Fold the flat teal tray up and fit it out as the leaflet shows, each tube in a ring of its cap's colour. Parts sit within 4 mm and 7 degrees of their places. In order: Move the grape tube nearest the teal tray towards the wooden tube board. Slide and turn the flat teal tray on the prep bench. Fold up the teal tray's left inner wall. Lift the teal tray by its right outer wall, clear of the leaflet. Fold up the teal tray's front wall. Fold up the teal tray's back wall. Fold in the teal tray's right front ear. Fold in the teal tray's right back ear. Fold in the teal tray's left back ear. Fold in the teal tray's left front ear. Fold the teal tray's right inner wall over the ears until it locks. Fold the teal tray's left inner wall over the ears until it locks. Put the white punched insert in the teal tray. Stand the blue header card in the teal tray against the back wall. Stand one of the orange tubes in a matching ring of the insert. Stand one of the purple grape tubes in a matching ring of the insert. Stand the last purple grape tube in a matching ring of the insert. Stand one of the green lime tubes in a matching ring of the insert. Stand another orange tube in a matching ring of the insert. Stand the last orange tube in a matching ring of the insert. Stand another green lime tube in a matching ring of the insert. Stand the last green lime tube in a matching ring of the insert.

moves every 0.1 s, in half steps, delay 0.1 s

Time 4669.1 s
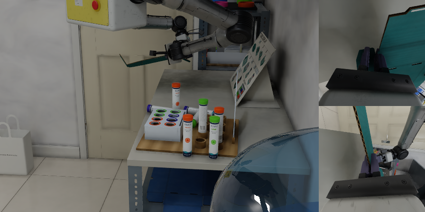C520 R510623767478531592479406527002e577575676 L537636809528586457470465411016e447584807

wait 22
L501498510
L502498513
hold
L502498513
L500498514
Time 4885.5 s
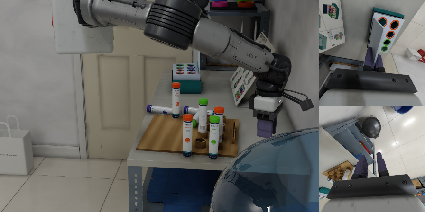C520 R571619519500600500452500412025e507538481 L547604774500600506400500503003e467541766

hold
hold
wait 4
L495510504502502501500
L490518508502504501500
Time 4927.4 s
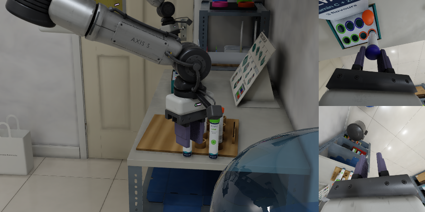C520 R516604472500600500419500441025e442523465 L518615773522597488458498409033e451516761

L529500530490464501500
L528502527490466501500
L533504523492468502500
L533508518494472501500
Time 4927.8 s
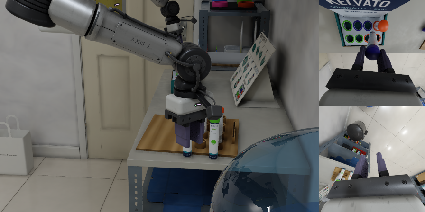C520 R516604472500600500419500441025e442523465 L525616780524596487483491402033e457519762

L535514512497484501500
L531518507
L521512504
hold
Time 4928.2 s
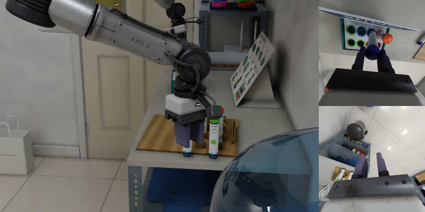C520 R516604472500600500419500441025e442523465 L532619782525596487493489401033e464522763

L500500500
hold
hold
hold
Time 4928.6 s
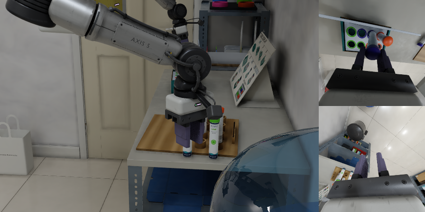C520 R516604472500600500419500441025e442523465 L532619782525596487493489401033e464521763

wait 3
L497500501
L497500501498500499500
hold
hold
L498508499502498501500
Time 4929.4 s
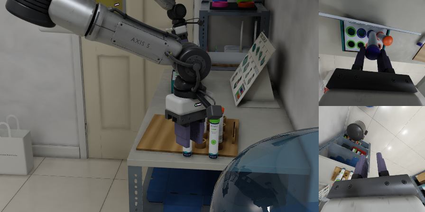C520 R516604472500600500419500441025e442523465 L532619782525596487493488401033e463522763

L496518500
L494518501
L494512506
L497510505502500501500
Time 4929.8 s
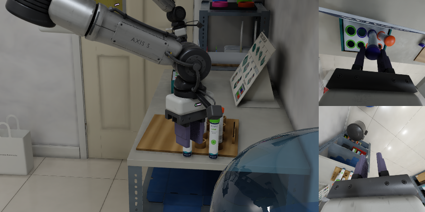C520 R516604472500600500419500441025e442523465 L531622783525596488494489401033e464523763

L500510500502500504500
L508508491507500507500
L514510485511500512500
L519518481514500516500
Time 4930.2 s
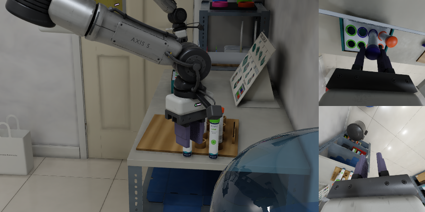C520 R516604472500600500419500441025e442523465 L532625781520598493495494400033e470521763

L520528482513500517500
L515536488509500512500
L506540494506500506500
L500532500
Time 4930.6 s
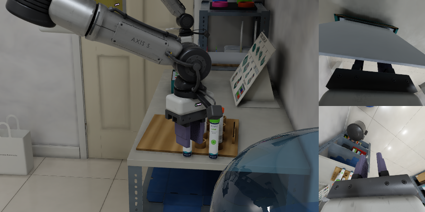C520 R516604472500600500419500441025e442523465 L535632778511599500495500400033e482522762

L500522500
L502510501
hold
hold
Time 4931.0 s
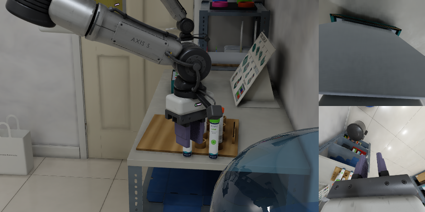C520 R516604472500600500419500441025e442523465 L535635778511599500495501400033e484524761

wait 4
L500500500500500500510
L500500500500500500506
hold
hold
hold
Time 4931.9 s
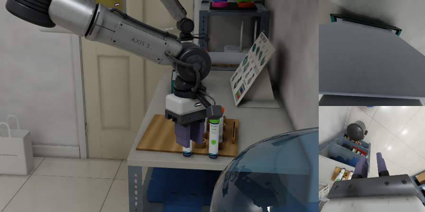C520 R516604472500600500419500441025e442523465 L535635778511599500495501400040e484524761

hold
L498492499
L498476499
L497460501
